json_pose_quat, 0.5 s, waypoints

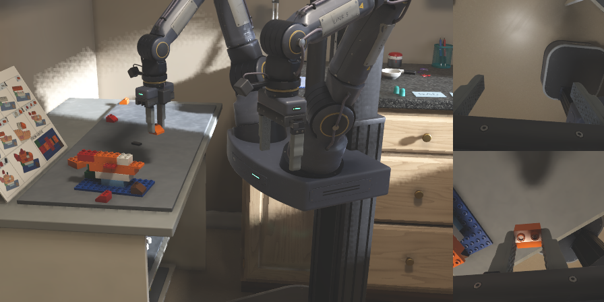R 374 -181 138, 0 -1 -100, -86 -51 1, 30. L 301 391 242, 0 0 -100, 0 -100 0, 110. Base. Camera 833 1308 632, -39 -85 -34, -91 41 1
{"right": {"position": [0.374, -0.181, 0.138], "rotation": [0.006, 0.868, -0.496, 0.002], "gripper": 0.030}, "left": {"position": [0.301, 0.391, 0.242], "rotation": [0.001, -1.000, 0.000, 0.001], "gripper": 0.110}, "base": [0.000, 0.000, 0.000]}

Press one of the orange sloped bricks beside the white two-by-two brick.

{"right": {"position": [0.457, -0.067, 0.133], "rotation": [0.002, 0.942, -0.334, 0.000], "gripper": 0.000}, "left": {"position": [0.301, 0.391, 0.241]}}
